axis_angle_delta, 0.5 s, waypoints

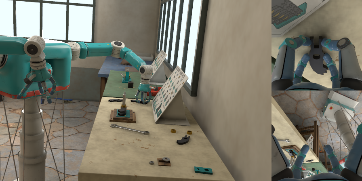R 475 -315 207, -8 27 -96, -89 41 19, 118, tips 0 -98 106, 99 0 106, 0 33 123, -33 0 124. L 468 517 12, -1 0 -100, 71 -71 -1, 36, tips 0 20 122, 22 0 122, 0 -29 122, -28 0 122. Base. Camera 1460 -1147 549, -52 82 -23, 83 55 8

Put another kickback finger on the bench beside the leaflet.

right position: 0.0 0.0 0.0; thumb: 0.0 0.0 0.0; index: 0.1 0.0 -0.1; middle: 0.0 0.0 0.1; ring: 0.0 0.0 0.0
left position: -0.3 -0.3 2.9; rotation: 0.31 -0.12 -0.94 1.1; gripper: 2.1; thumb: 0.0 -1.2 -0.6; index: -1.7 0.1 -0.8; middle: 0.0 1.8 -0.7; ring: 1.8 0.1 -0.7
base: 0.0 0.0 0.0
